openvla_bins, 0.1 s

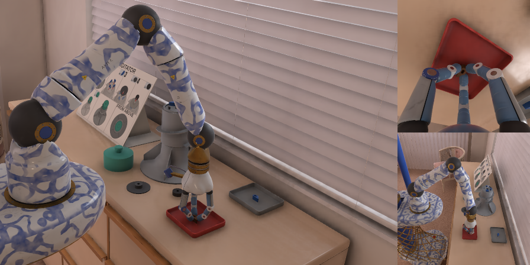R -11 239 1285, -7 92 39, 79 -19 58, 12, tips 0 -14 146, 11 7 146, -12 7 147. Base. Camera 741, 7 -92 -39

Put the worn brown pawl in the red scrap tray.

128 128 128 128 128 128 25 128 127 128 129 129 127 127 129 127 128 128 128
